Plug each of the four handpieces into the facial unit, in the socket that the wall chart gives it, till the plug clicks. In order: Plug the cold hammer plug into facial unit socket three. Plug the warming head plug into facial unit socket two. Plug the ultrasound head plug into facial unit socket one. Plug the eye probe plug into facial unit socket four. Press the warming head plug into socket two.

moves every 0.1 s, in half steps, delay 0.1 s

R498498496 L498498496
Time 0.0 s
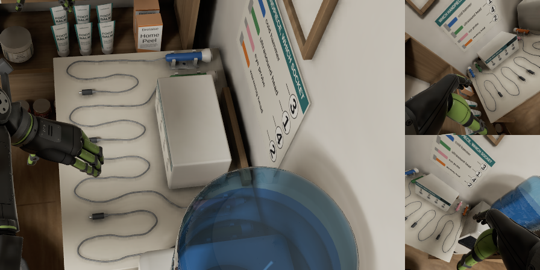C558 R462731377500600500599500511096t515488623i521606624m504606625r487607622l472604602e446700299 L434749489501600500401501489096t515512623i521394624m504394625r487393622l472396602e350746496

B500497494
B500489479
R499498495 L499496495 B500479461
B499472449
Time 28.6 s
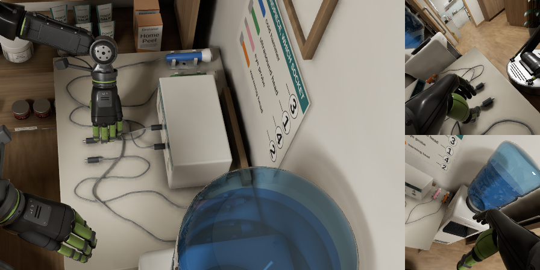C558 R463731339500600500600500491096t515488623i521606624m504606625r487607622l472604602e431700267 L469811444495600495483504598026t515474624i521433625m504433625r487432622l472430609e399746474

L496498499
hold
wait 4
L494502500
L492508499
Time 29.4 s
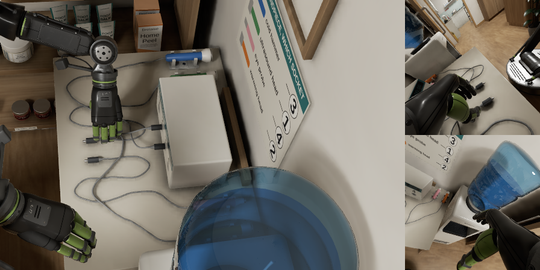C558 R463731339500600500600500491096t515488623i521606624m504606625r487607622l472604602e432700267 L469811444495600495483504598026t515474624i521433625m504433625r487432622l472430609e399745474

L490520499
L488528498500498500500
L488532498
L491530497501498498500t500499500r500504500l500503500
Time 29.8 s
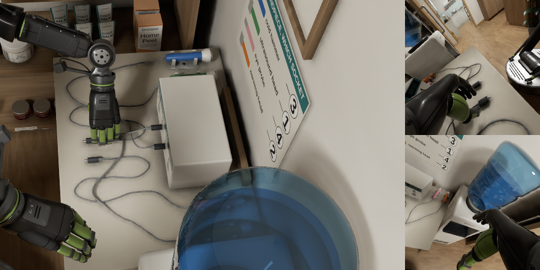C558 R463731339500600500600500491096t515488623i521606624m504606625r487607622l472604602e432700267 L467816444495600495482504598026t515474624i521433625m504433625r487432622l472430609e398747474

L494522498t500493498i500504499m500501500
L496514499t500497500i500503500m500503501
Lt501492498i500504499m500502500
Lt500502501i500499500m501500500
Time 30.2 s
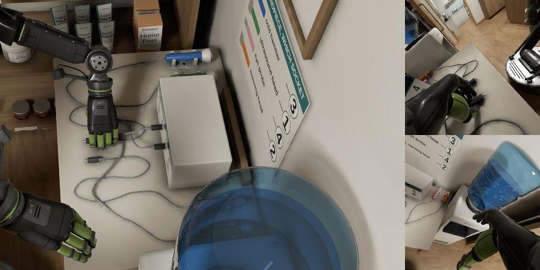C558 R463731339500600500600500491096t515488623i521606624m504606625r487607622l472604602e432700267 L466821444496600496481504598019t515470624i521436625m504435625r487435622l472433609e398748474

Lt500495499i500503499m500502499r500505500l501505500
Lt501488496i500507498m500504498
Lt502478492i500512497m500507498
Li500511497l500502500
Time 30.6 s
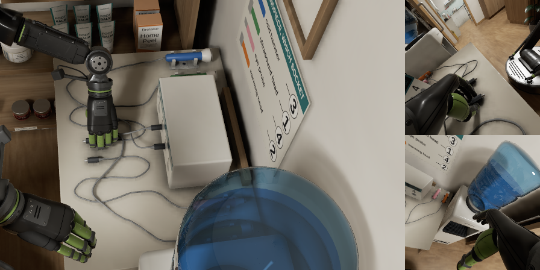C558 R463731339500600500600500491096t515488623i521606624m504606625r487607622l472604602e432700267 L466821444496600496481503598011t515464622i521438624m504438624r487440622l473437609e398748474

Li499512496r500502500
Lt502483493i499513496m500505499l500502500
Lt502482493i499514496r500503499l500502500
Ll500502500
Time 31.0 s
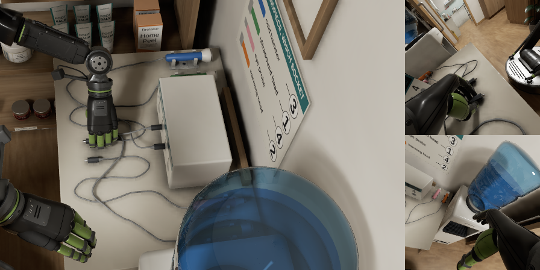C558 R463731339500600500600500491096t515488623i521606624m504606625r487607622l472604602e432700267 L466821444496600496481503598008t515462622i521437625m504439624r487441622l473440609e398748474

hold
L498496499t502481492i499515495m500506498r501503500l500502500
L498484499502492501500
L497470501502478501500
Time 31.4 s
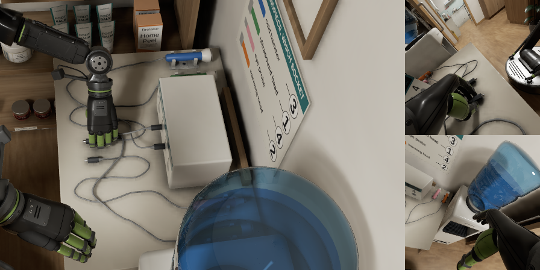C558 R463731339500600500600500491096t515488623i521606624m504606625r487607622l472604602e432700267 L466820444495600496479503598008t515462622i521438626m504440625r487442622l473442609e397748474

L499466504504452501500
L502468507506428502500
L504470506508420503500
L504476506508424503500
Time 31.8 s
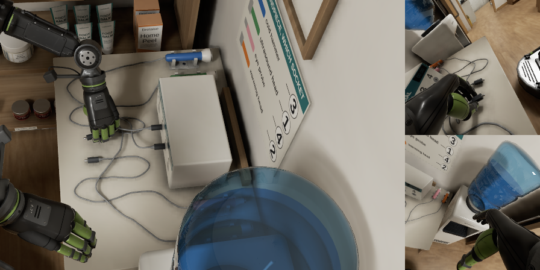C558 R463731339500600500600500491096t515488623i521606624m504606625r487607622l472604602e432700267 L466814446495600498444499583008t515462623i521438626m504440625r488442623l473442609e388737479

L506480506506432502500
L506484506503440503500
L506486506501446503500
L504488506501448503500
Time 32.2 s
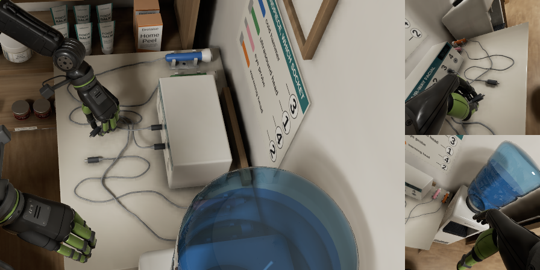C558 R463731339500600500600500491096t515488623i521606624m504606625r487607622l472604602e432700267 L468811447493600498410495543008t515462623i521438626m504440625r488442623l473442609e384732480

L504488508503446503500
L506488508502444505500
L509488511502436505500
L512490515501428504500
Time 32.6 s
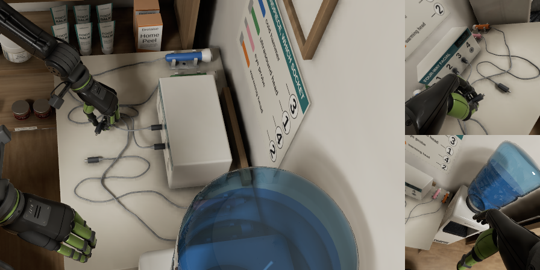C558 R463731339500600500600500491096t515488623i521606624m504606625r487607622l472604602e432700267 L469809450491599496400491502008t515462623i521438626m504440625r488442623l473442609e384731480

L513490517501416504500
L514490520500406506500
L514494520497400508500
L514498522495396507500e551544480
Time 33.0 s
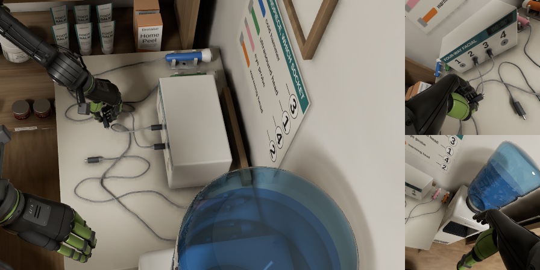C558 R463731339500600500600500491096t515488623i521606624m504606625r487607622l472604602e432700267 L473808454491599488422486439008t515462623i521438626m504440625r488442623l473442609e390739478

L512500519496396505500e555544475
L511502518494396504500e554542472
L506506515492400504500
L504506512493408502500
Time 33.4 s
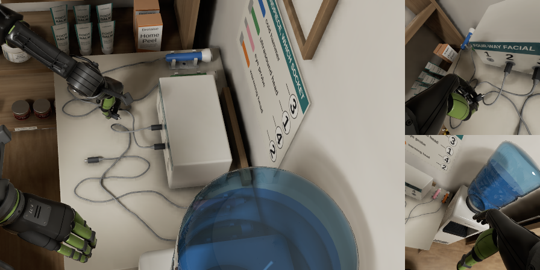C558 R463731339500600500600500491096t515488623i521606624m504606625r487607622l472604602e432700267 L476809458501598479486479403008t515462623i521438626m504440625r488442623l473442609e401747473

L501506509496428501500
L501506504496452501500
L500502500498476499500
L498498499500492500500
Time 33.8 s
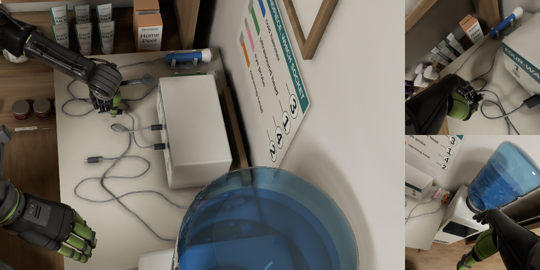C558 R463731339500600500600500491096t515488623i521606624m504606625r487607622l472604602e432700267 L477810459509597478524476406008t515462623i521438626m504440625r488442623l473442609e406751469

hold
hold
L509498499
L523498502500502500500
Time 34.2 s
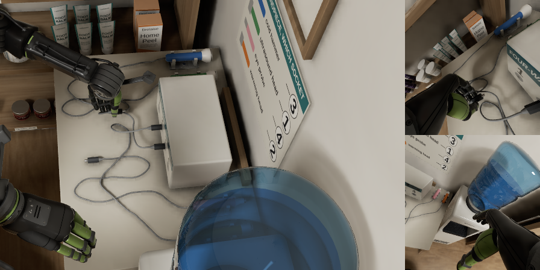C558 R463731339500600500600500491096t515488623i521606624m504606625r487607622l472604602e432700267 L477810460509597478525476406008t515462623i521438626m504440625r488442623l473442609e406751469

L540498505500504500500
L556496511501506498500
L564496511
L564496511
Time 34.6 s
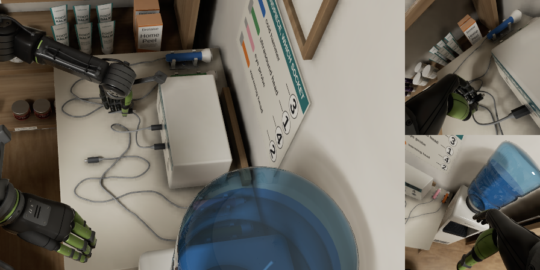C558 R463731339500600500600500491096t515488623i521606624m504606625r487607622l472604602e432700267 L489810462509597477522476405008t515462623i521438626m504440625r488443623l473442609e415754463

L552496508
L539496505
L525496502
L515496501
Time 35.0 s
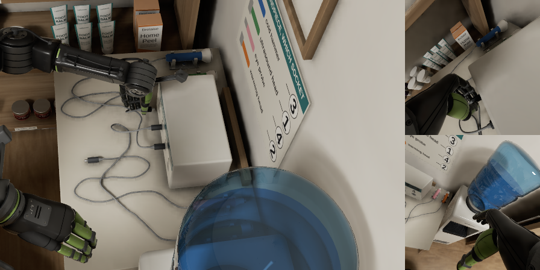C558 R463731339500600500600500491096t515488623i521606624m504606625r487607622l472604602e431700267 L498811463509597477522476405008t515462623i521438626m504440625r488443622l473442609e422754456

L510496501
L510496501
hold
hold
